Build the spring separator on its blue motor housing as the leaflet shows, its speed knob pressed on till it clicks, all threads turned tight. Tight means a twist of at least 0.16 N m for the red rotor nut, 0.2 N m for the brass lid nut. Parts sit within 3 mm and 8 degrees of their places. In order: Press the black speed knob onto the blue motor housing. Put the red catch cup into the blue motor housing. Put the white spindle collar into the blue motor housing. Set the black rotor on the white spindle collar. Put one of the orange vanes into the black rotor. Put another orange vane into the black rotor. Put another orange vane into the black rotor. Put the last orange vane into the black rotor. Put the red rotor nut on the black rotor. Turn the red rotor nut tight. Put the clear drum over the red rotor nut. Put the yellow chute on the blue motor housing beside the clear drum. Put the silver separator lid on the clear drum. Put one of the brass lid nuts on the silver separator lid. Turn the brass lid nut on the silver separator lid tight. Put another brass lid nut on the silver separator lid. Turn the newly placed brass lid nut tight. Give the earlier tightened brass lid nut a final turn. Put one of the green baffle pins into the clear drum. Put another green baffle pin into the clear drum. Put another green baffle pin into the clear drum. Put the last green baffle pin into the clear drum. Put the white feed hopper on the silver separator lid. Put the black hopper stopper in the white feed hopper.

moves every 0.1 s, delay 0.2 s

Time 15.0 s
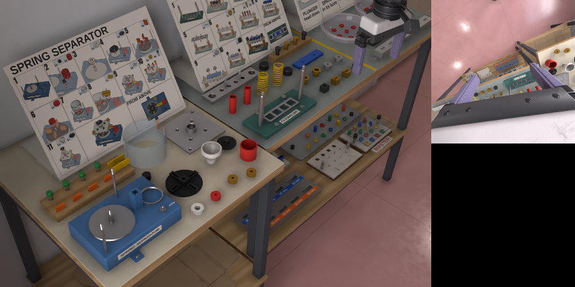C542 R588681520501600500416501446110e667636478

hold
B502502501
B505507505
B511515509
B516523514
B521529518
B524534521
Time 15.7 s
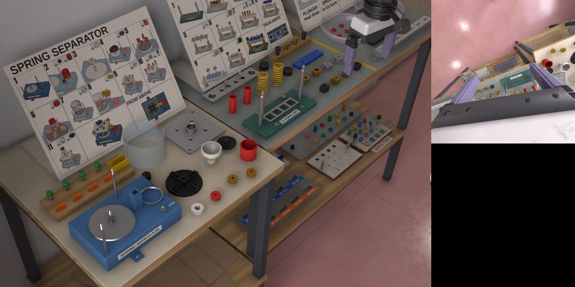C542 R578681519500600500417500444110e657636479

B526538523
B528540524
B528540525
B528539525
B526537523
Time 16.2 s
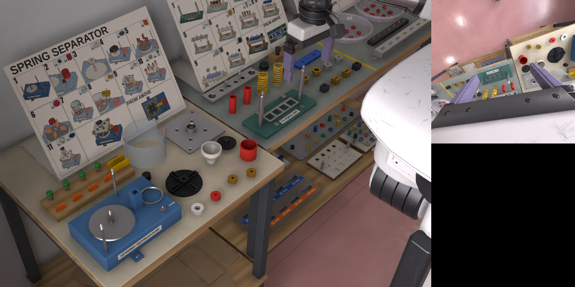C542 R540681514501600500422501437110e623636481

B523533520
B520528517
B516522514
B510514509
B505507504
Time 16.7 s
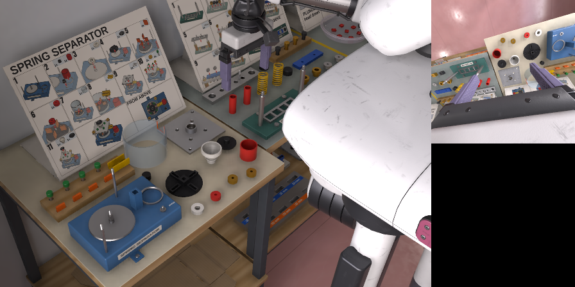C542 R509681507501600500427501431110e594636480

hold
hold
hold
hold
R491504498500501500460
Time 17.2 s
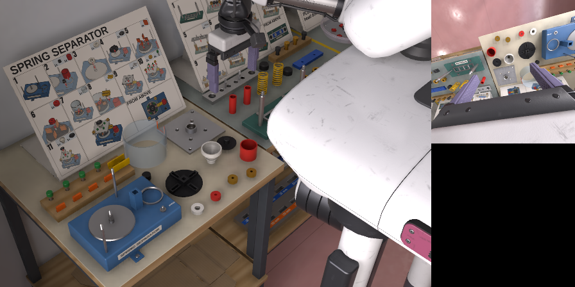C542 R506681506501600500428501431110e591636480

R481510496500502500460
R471521495500503500460
R465530494500505500500
R462536493500505500500
R462539493500505501460
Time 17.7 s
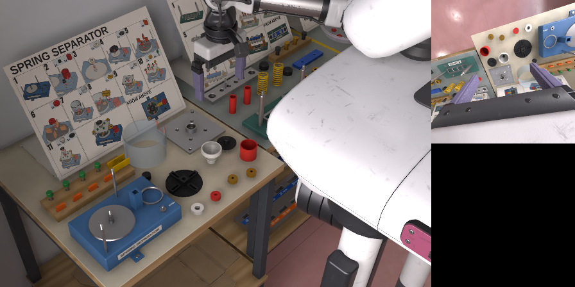C542 R495689504501600500424501435097e583638486

R462540492500505501460
R462541492500505501470
R463541493500505500500
R464542493500505500500
R464542493501505501500
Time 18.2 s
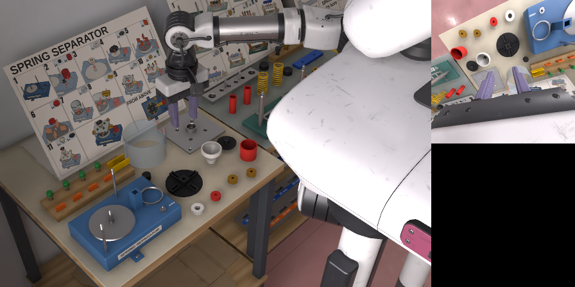C542 R475711500501600499419500442038e564646495

R465543494501505501500
R469542495500505501500
R473539495500505501500
R482531496500504500500
R490521498
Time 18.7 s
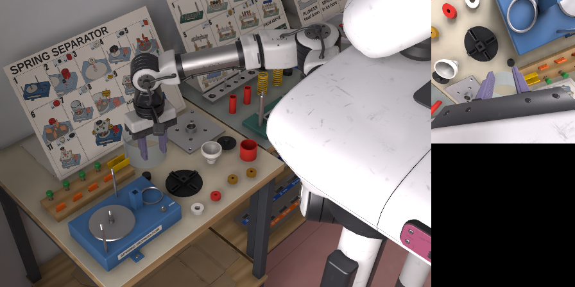C542 R457733497500600500414500450038e546658499

R496510500501501501500
hold
hold
hold
hold
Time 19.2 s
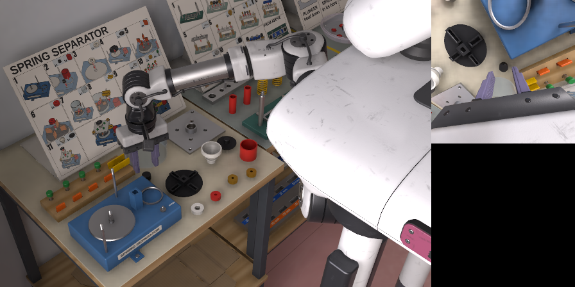C542 R454739497500600500413500451038e543661499

hold
R500509499499500500500
R500519499
R499522500
R499518500
R500510500
hold
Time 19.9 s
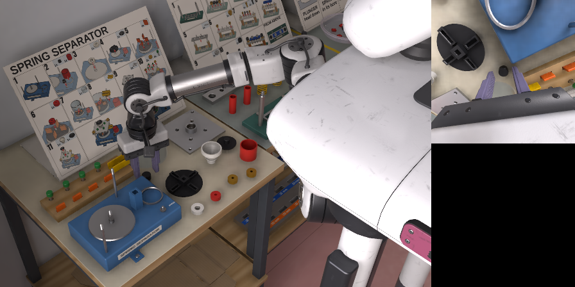C542 R454746496500600499413500451038e542665500

hold
R500500500500500500462
hold
hold
hold
hold
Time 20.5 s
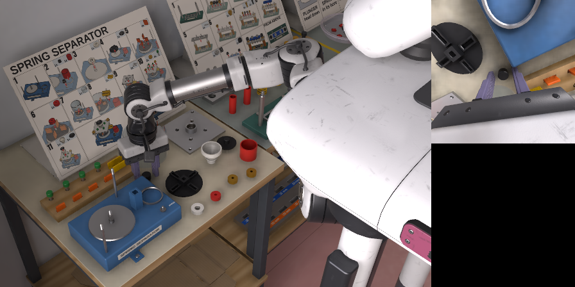C542 R454747496500600499413500451023e542665500

hold
R500498500
R501490499
R501479498
R503467492
R506460484
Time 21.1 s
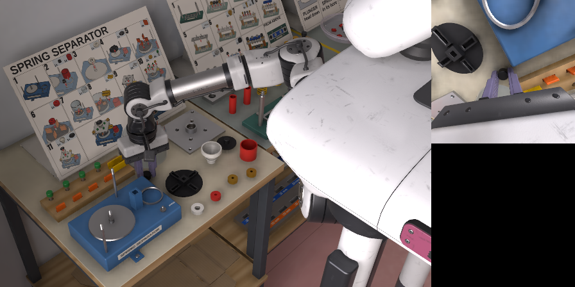C542 R455745496500600500413500451021e543663499

R510462472
R514470462
R517483455
R518495451
R517504453
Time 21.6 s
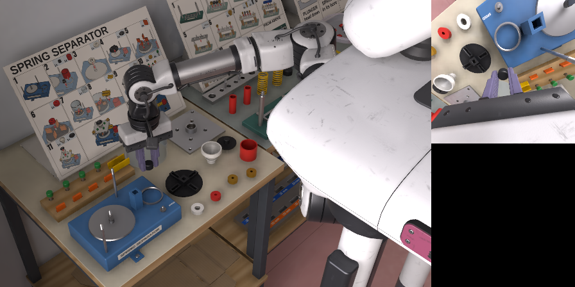C542 R459727482500600500413500451021e548652498

R515510458
R511513469
R506512481
R503507492
hold
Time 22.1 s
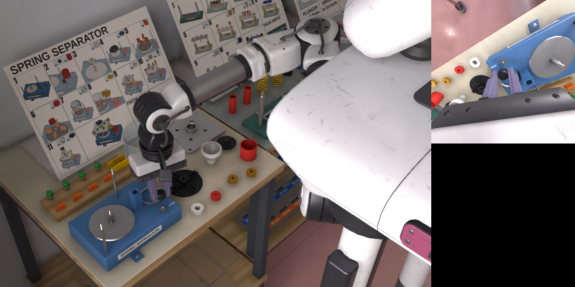C542 R467729462500600500413500451021e548652498

hold
R500500500
hold
R500503500501500500500
R500505500
R500507499
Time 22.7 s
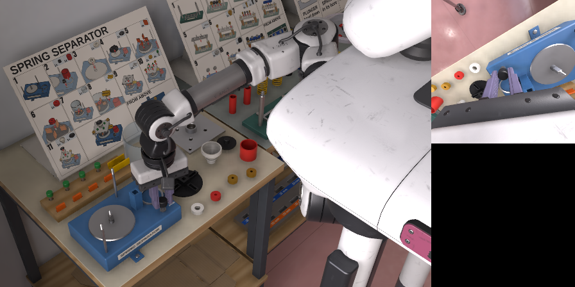C542 R467732460500600500413500452021e547653498

R501507500
R500508500
R500508500
R500508500
R500510500
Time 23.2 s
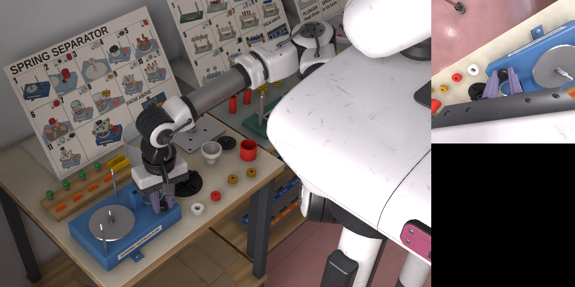C542 R467735460500600500413500451021e546654499

hold
hold
R500506500
R500503500
R500501500
R500498500
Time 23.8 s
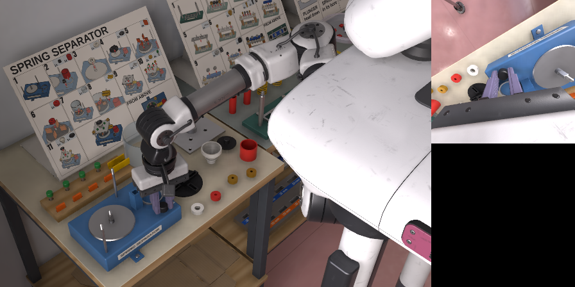C542 R467735460500600500413500451021e546655499

hold
hold
R500498500500500500510
R500498500500500500509
hold
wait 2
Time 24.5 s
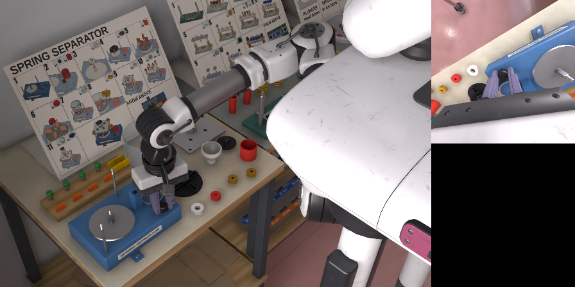C542 R467735460500600500413500452021e546654499

hold
R500499500
R501492500
R502485502500501500531
R509484510500506500500
R518488520500511500500
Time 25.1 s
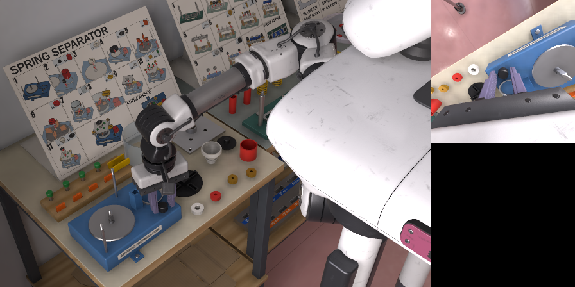C542 R468732460500600500412500452030e547652498

R526492530500516500500
R532495536500519500500
R534497539500520500500
R535499540500520500500
R535500540500520499500
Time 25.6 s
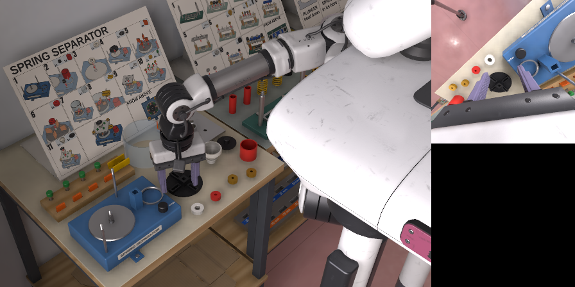C542 R480727474500600500403500476061e569649494

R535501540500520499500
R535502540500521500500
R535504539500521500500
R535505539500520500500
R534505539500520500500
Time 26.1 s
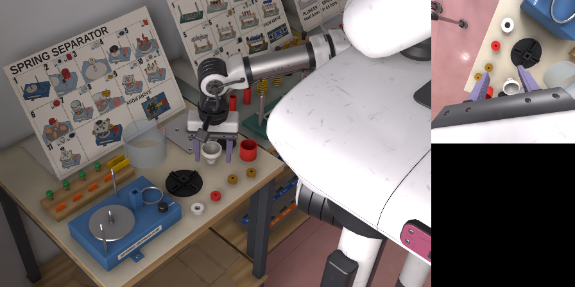C542 R499728495500600500401500514061e588648486

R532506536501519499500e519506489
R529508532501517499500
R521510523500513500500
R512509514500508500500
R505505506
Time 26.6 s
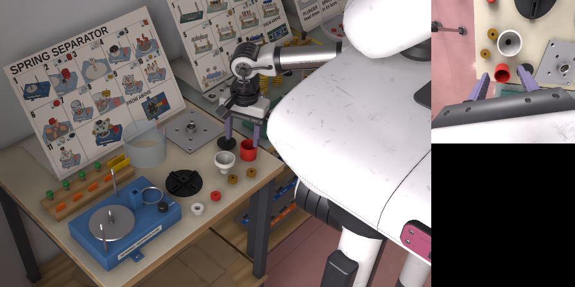C542 R515731512500600500410500544061e597651480

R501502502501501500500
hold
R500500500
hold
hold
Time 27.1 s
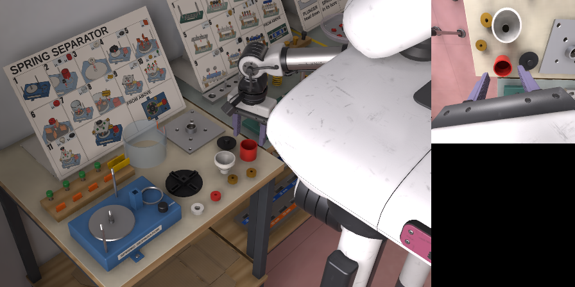C542 R518733516500600500414500551061e598652480

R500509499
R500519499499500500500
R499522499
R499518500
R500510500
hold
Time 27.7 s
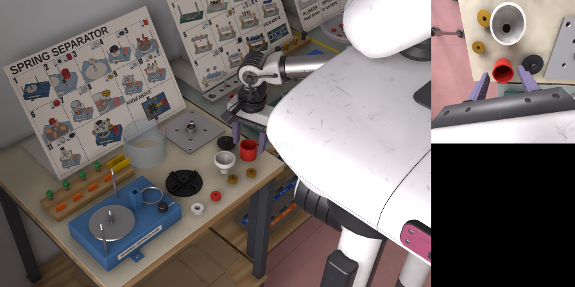C542 R518741516500600499414500551061e597656481

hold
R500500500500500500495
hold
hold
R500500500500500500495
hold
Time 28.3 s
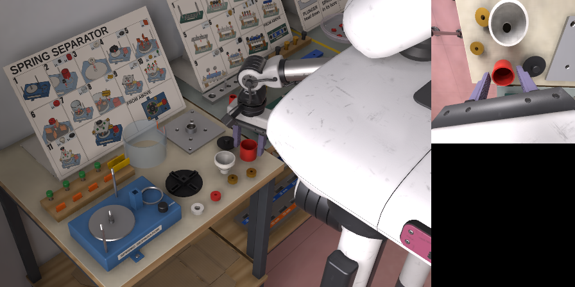C542 R518742516500600499414500551056e597657481

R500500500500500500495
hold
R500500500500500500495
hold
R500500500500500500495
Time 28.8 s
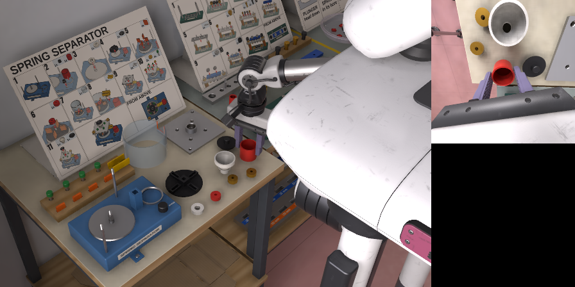C542 R518742516500600499414500551044e597657481

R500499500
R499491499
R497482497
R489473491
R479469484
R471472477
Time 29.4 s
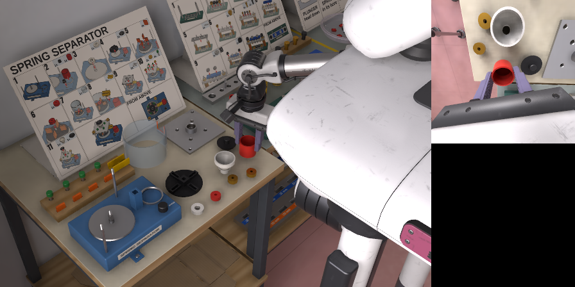C542 R516735514500600500414500551043e597653481

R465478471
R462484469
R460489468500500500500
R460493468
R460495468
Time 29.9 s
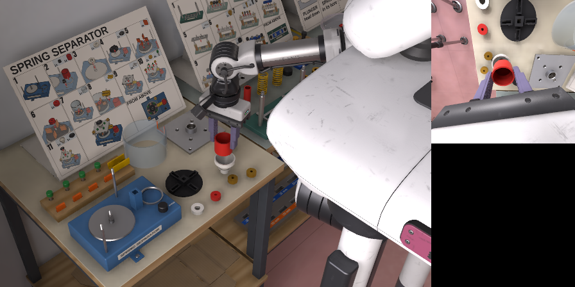C542 R497724499500600500414500551043e585646487

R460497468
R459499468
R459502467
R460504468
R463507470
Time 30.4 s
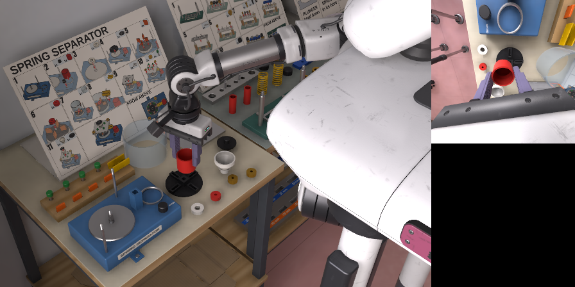C542 R475723482500600500414500551043e563645495

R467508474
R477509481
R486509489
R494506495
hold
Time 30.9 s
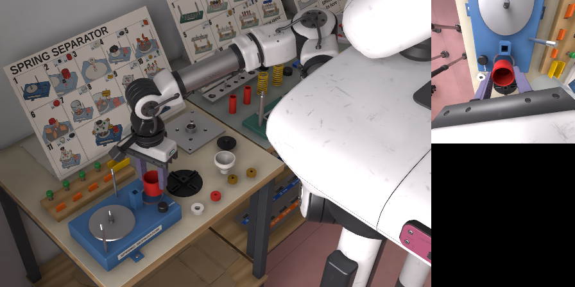C542 R461727471500600500414500551043e544647497

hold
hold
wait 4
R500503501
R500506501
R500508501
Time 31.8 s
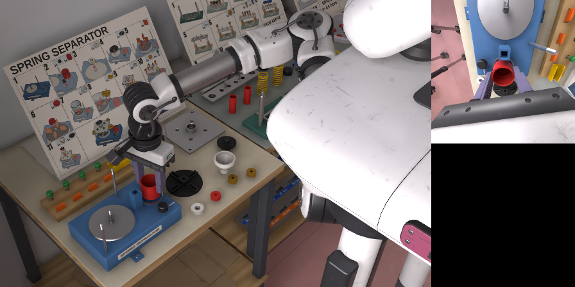C542 R460728471500600500414500551043e544648498

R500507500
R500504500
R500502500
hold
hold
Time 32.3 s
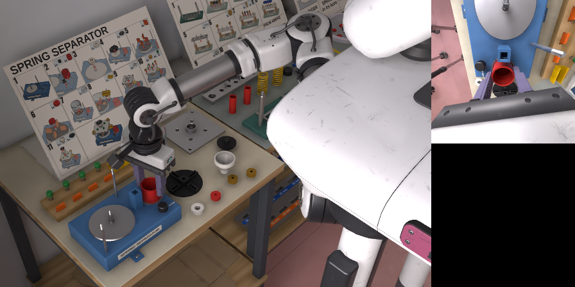C542 R460731471500600500414500551043e543649498

R500501500500500500510
R500501500500500500509
hold
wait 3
R500495500
R500487500
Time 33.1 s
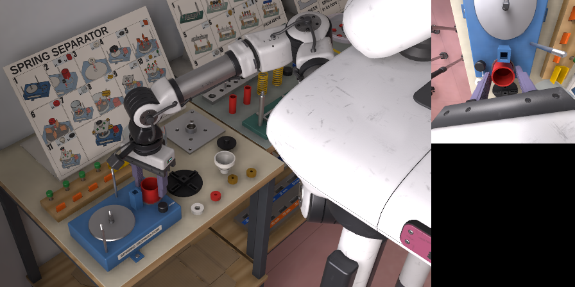C542 R460731471500600500414500551052e544649498

R504482500
R512482500
R523487500500500500495
R535496500
R542508500
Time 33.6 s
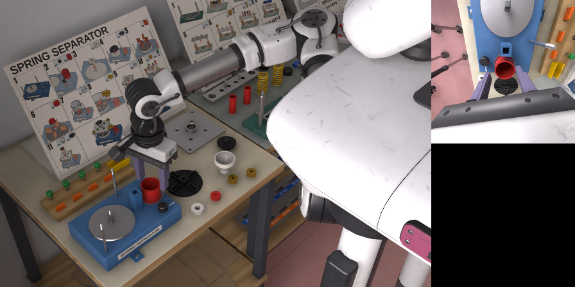C542 R462725471500600500414500551052e547646497

R542519500
R535528500
R525533500
R515531500e508518501
R506523500
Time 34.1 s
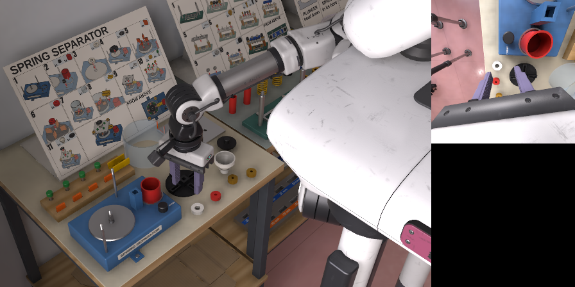C542 R482731470500600500414500551047e566646494

R502514500
hold
hold
hold
R500507499500501500500
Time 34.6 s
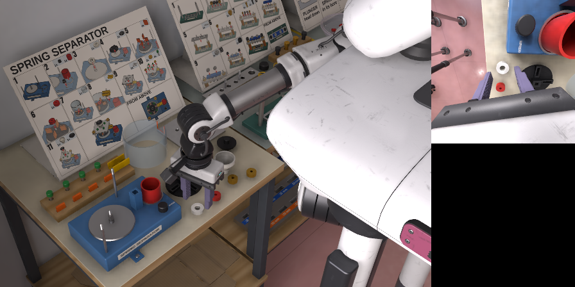C542 R486741470500600500414500551047e568652495

R500514498
R500516499
R500513500
R500507500
hold
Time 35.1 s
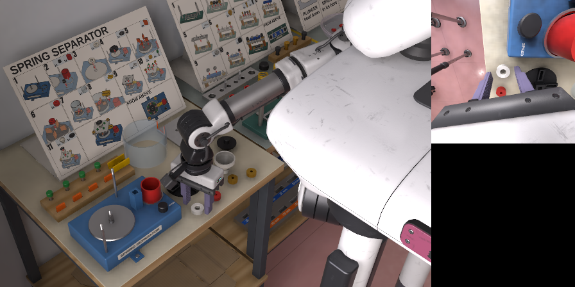C542 R486745470500600499414500552047e567655496

hold
R500500500501500500495
hold
hold
hold
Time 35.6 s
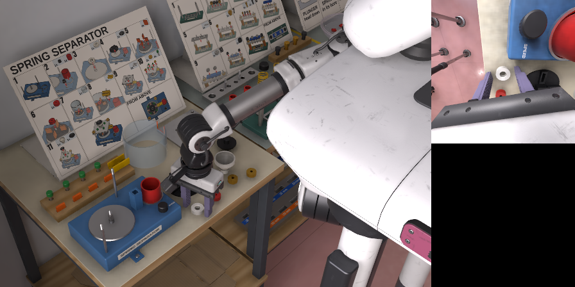C542 R486747470500600500414500552047e567656496

hold
R500500500500500500495
hold
R500500500500500500495
hold
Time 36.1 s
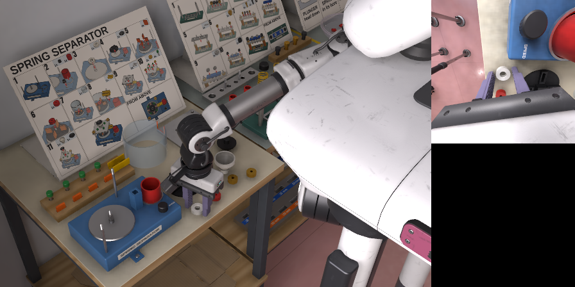C542 R486747470500600500414500552037e566656496

R500500500500500500495
hold
R500500500500500500495
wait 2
R500495500
R499485499
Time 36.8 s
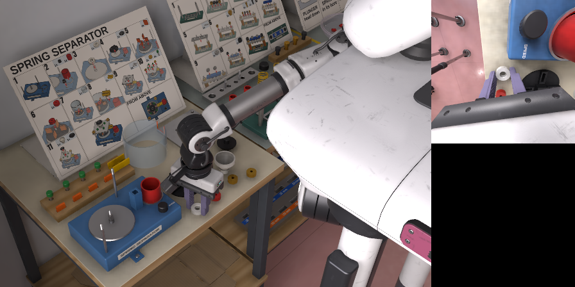C542 R486747470500600500414500552029e566656496

R495472498
R488461495
R478457490
R468460486
R460467483499500500500
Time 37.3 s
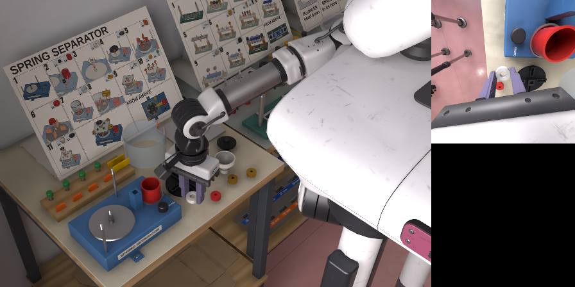C542 R481732467500600501414499552029e563647495

R455475481
R452483479
R450489478
R450496479500500500500
R453503481
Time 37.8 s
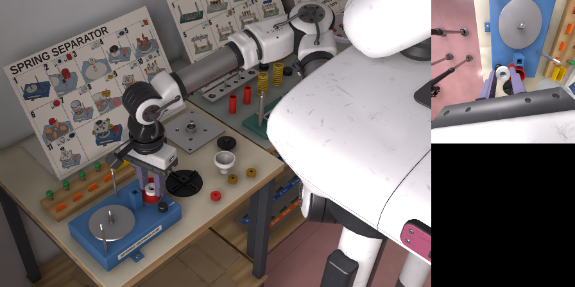C542 R460720459500600500414500552029e543643496

R463509485
R477512490
R489511495
hold
hold
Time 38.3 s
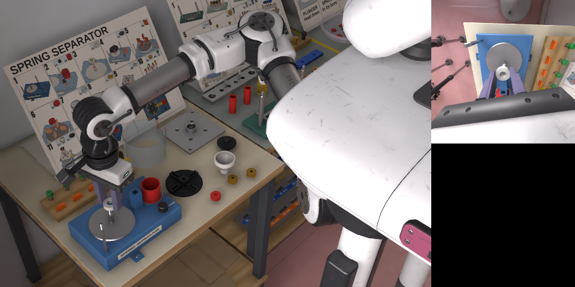C542 R440723451500600500414500552029e518646493

hold
R500504501
R500508502
R500511501
R500513500
